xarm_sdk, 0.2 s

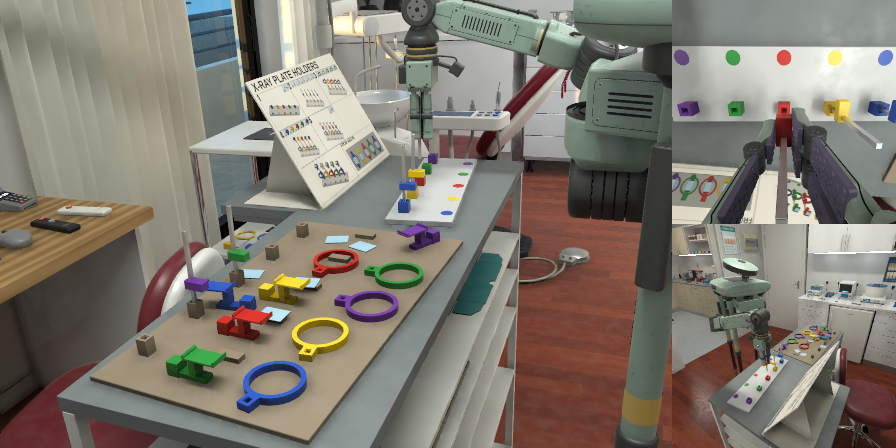R 707 -187 135, 0 0 -100, -45 89 0, 15. Base. Camera -137 894 468, 67 -64 -37, -71 -70 -7
arm.set_servo_cartesian([707.0, -186.8, 135.2, 179.7, 0.0, -153.0])
arm.set_gripper_position(107)
base.move(0.0, 0.0, 0.0)

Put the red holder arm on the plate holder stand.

arm.set_servo_cartesian([707.0, -186.8, 113.2, 180.4, 0.0, -153.0])
arm.set_gripper_position(65)
base.move(-0.2, -0.2, 0.0)
